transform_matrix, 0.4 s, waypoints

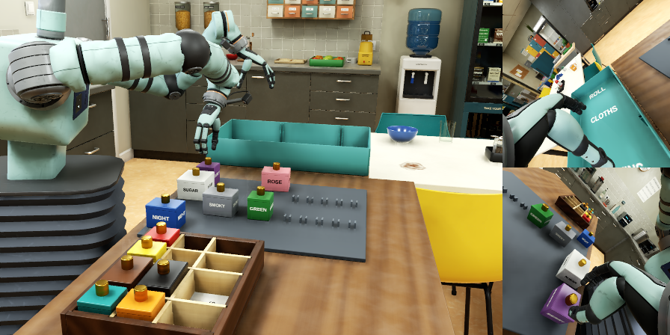R 412 15 105, 0 0 -100, -57 -82 0, 38, tips 13 14 104, 20 65 105, 5 65 105. L 565 244 240, 0 0 -100, -100 0 0, 81, tips 13 10 103, 18 -89 104, 3 -90 105. Base. Camera 357 -1286 438, 12 95 -28, 99 -12 1
right matrix: 0.823 -0.569 0.000 0.412 -0.569 -0.823 0.000 0.015 0.000 0.000 -1.000 0.105; gripper: 0.038; thumb: 0.013 0.014 0.104; index: 0.020 0.065 0.105; middle: 0.005 0.065 0.105
left matrix: 0.000 -1.000 -0.003 0.565 -1.000 0.000 0.000 0.244 0.000 0.003 -1.000 0.240; gripper: 0.081; thumb: 0.013 0.010 0.103; index: 0.018 -0.089 0.104; middle: 0.003 -0.090 0.105
base: 0.000 0.000 0.000

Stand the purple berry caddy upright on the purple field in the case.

right matrix: 0.822 -0.569 0.000 0.412 -0.569 -0.822 0.000 0.013 0.000 0.000 -1.000 0.104; thumb: 0.013 0.015 0.104
left matrix: 0.000 -1.000 -0.003 0.565 -1.000 0.000 0.001 0.244 -0.001 0.003 -1.000 0.240
